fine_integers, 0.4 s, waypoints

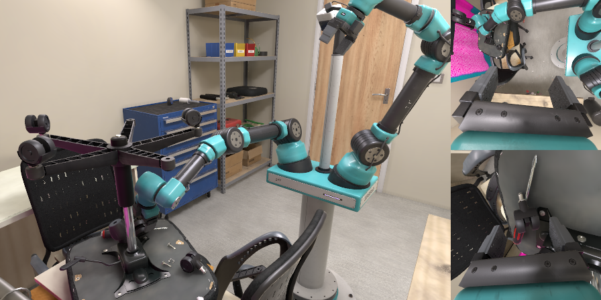R 847 -330 815, -8 -43 -90, 16 88 -44, 79. L 332 118 1438, 24 -45 -86, -91 20 -36, 94. Camera 1364 525 1415, -71 -62 -32, -66 76 0
84726,-33039,81490,-2646,-30042,6991,7922,33184,11796,143836,17585,-23710,8003,9400

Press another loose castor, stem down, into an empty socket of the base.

84681,-35347,77165,-1385,-30161,7492,7000,33180,11794,143838,17585,-23712,8003,9400
